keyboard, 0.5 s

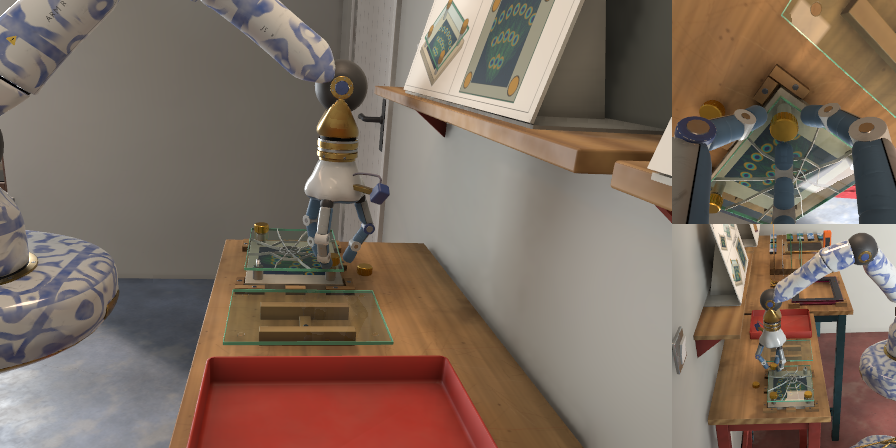R 9 288 795, 0 100 0, -97 0 -22, 35, tips 0 -26 147, 22 12 146, -22 13 146. Base. Camera 342, 2 29 96, 100 -6 0

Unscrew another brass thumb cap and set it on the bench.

> a1 s1 x13 thumb 0 9 0 index -6 -3 0 middle 6 -3 0
